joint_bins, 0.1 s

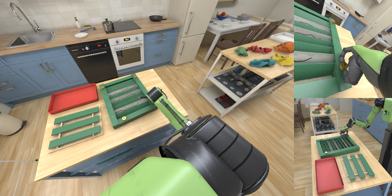R joints 1 26 119 -94 47, 453 -328 52, 0 0 -100, 75 -66 0, 7, tips 5 32 106, 31 62 108, 6 44 71, -10 41 64. Torso joints 752. Base. Head -35 52. Camera 112 -43 650, 51 -35 -79, -57 -82 0

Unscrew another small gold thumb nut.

128 128 128 128 128 32 132 127 128 124 130 128 128 128 128 128 128 128 128 128 128 128 128 128
